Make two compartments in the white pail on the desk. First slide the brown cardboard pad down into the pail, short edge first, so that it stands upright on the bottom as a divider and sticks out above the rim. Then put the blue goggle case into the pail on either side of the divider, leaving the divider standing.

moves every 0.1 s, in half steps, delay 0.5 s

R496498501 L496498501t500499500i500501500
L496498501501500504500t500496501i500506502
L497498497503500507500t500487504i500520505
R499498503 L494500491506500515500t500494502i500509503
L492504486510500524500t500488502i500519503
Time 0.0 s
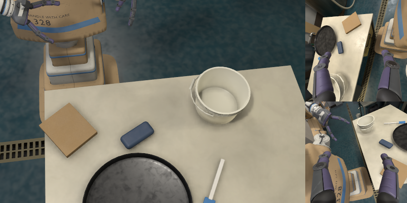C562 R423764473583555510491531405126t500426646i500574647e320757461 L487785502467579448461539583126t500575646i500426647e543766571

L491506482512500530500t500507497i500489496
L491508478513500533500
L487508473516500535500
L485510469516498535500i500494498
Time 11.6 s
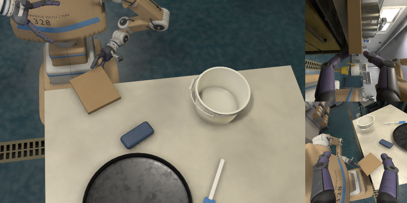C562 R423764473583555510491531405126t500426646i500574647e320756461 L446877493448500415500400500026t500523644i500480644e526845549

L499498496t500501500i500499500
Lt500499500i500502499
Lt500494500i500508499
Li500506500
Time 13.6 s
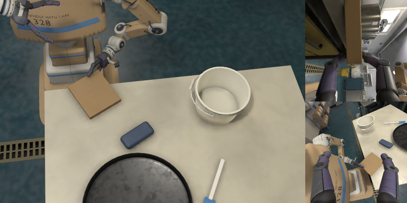C562 R423764473583555510491531405126t500426646i500574647e320757461 L444876484449501414499400500016t500515645i500482646e524847545

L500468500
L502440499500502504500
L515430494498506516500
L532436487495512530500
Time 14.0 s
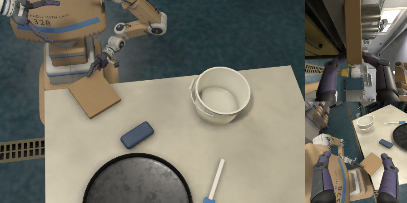C562 R423764473583555510491531405126t500426646i500574647e320757461 L443877484449501414499400500016t500515645i500482646e524847545

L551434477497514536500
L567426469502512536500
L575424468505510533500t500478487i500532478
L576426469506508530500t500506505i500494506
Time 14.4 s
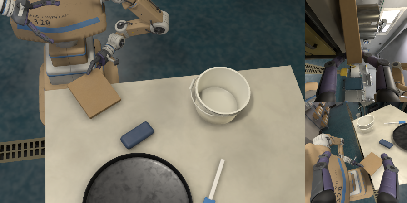C562 R423764473583555510491531405126t500426646i500574647e320757461 L444869484448500415501400499016t500515645i500482646e526845545

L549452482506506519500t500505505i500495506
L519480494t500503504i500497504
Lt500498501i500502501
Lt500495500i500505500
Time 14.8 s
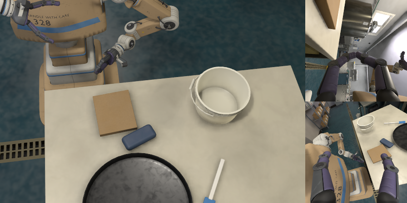C562 R423764473583555510491531405126t500426646i500574647e320757461 L455855479443487419525403498000t500505641i500496641e537834542

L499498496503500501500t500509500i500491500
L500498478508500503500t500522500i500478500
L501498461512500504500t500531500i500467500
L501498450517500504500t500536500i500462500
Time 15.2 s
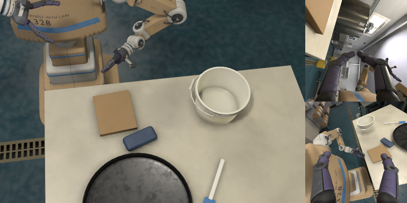C562 R423764473583555510491531405126t500426646i500574647e320757461 L464847475441483421536407494002t500510646i500491647e544823543

L504498445522500506500t500537499i500461499
L505500444525498507500t500533499i500466499
L507502441525498507500t500519499
L505500444525498507500
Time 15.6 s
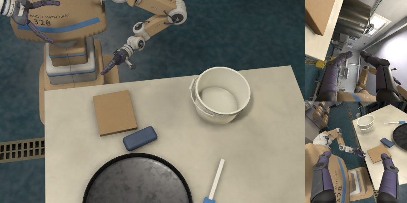C562 R423764473583555510491531405126t500426646i500574647e320756461 L464847472442485420537408491027t500523647i500480647e544823542

L505500448526498507500
L505500453526496507500
L503500454525496507500
L502500456525496507500
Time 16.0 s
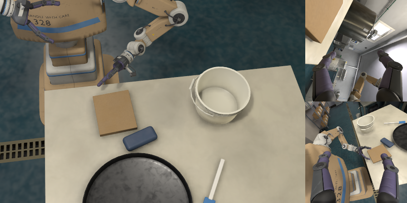C562 R423764473583555510491531405126t500426646i500574647e320756461 L465848460443494418542412477118t500568646i500434647e545821538

L503498458526496507500
L501498461526496507500
L500498463525496507500
L499500466525494507500
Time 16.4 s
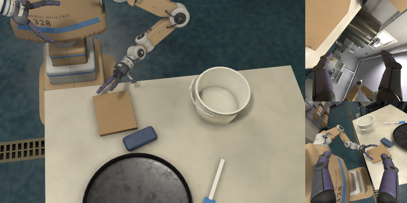C562 R423764473583555510491531405126t500426646i500574647e320756461 L466849450444505417548420463126t500572646i500429647e546819534

L499500470524494506500
L499500470526494505500e499478466
L499500470526494505500e498476464
L497500471526494505500e495482467
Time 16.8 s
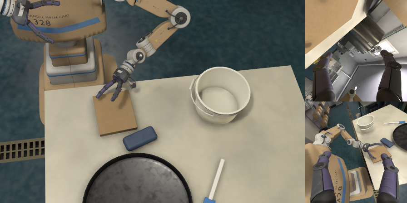C562 R423764473583555510491531405126t500426646i500574647e320756461 L467849440446516417554431452126t500572646i500429647e546816530

L496500474526494505500
L497500475526492505500
L497500477524492506500
L497502477524492506500
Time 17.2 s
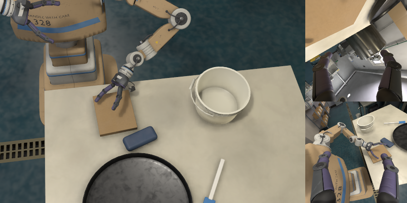C562 R423764473583555510491531405126t500426646i500574647e320756461 L467850434448527419559443443126t500572646i500429647e546813524

L496504478526492505500
L494502479525492503500
L496502480525492503500
L496506480525490503500
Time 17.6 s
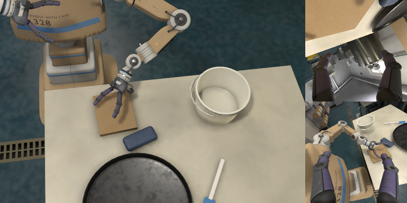C562 R423764473583555510491531405126t500426646i500574647e320756461 L467851428451539422565456437126t500572646i500429647e545810518

L493508481525490503500
L491510482525490503500
L493512483525490503500
L493514483524490501500
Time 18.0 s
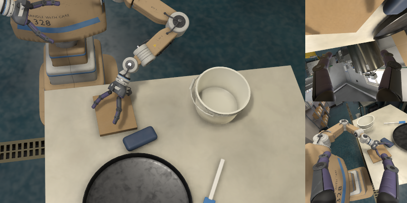C562 R423764473583555510491531405126t500426646i500574647e320756461 L467853423454550427570470435126t500572646i500429647e543808511

L491514484522490502500
L492516486520492501500
L492518490518494501500
L493516494515494500500
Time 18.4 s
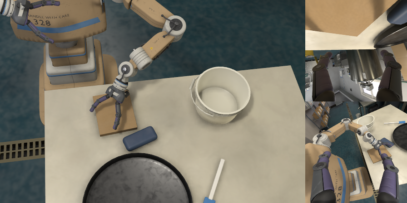C562 R423764473583555510491531405126t500426646i500574647e320756461 L466856419457561434575484436126t500572646i500429647e539805503

L494512496513494499500
L496508495508496499500
L497506497506498500500
L497502499
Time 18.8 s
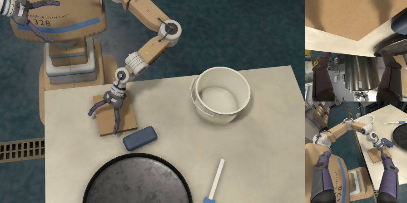C562 R423764473583555510491531405126t500426646i500574647e320756461 L465860416459570441579494439126t500572646i500429647e534804496

hold
L499498503
hold
L500504504
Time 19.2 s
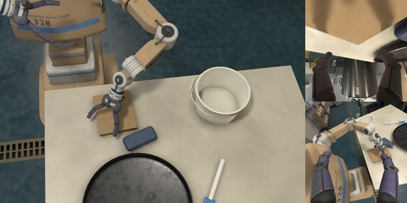C562 R423764473583555510491531405126t500426646i500574647e320756461 L464863414461574445581499441126t500572646i500429647e530804492

L502526506500498500500
L505544507e500518504
L503542507499498498500
L504532509
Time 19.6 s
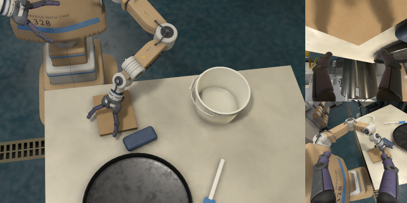C562 R423764473583555510491531405126t500426646i500574647e320756461 L463863414461575446581500441126t500572646i500429647e529804491

L507522517
L515514526
L521506548500502500500
L526500565500506500500
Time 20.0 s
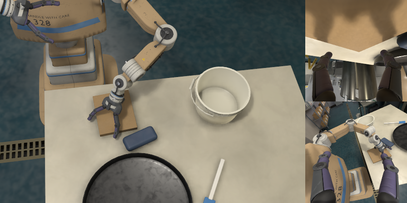C562 R423764473583555510491531405126t500426646i500574647e320756461 L464870415461575446582500442126t500572646i500429647e529806492

L527498578501508502500
L527498584501508502500
L528498586500508500500
L525498583500508500500
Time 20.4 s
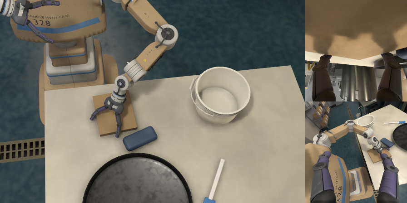C562 R423764473583555510491531405126t500426646i500574647e320756461 L466874419462575446582499442126t500572646i500429647e531808494

L522498577500508500500
L521498567500508500500
L515498548
L508498531501504502500
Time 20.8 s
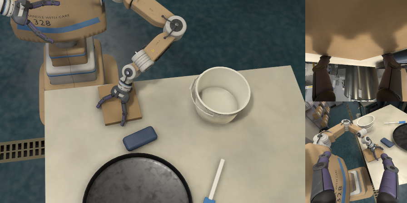C562 R423764473583555510491531405126t500426646i500574647e320756461 L472874435460575447579500439126t500572646i500428646e540808506

hold
hold
hold
L495470498
